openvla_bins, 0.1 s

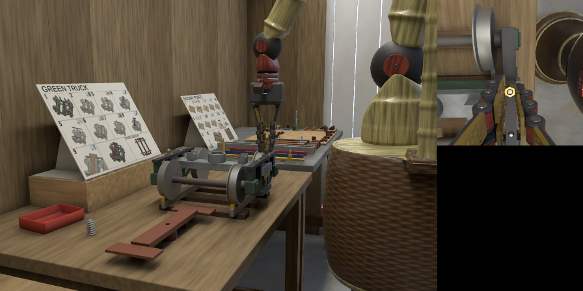R 138 -2 1195, 1 99 16, 94 5 -35, 11. Base. Camera 364, -1 -99 -16

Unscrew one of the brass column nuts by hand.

128 128 128 128 85 121 13 128 128 128
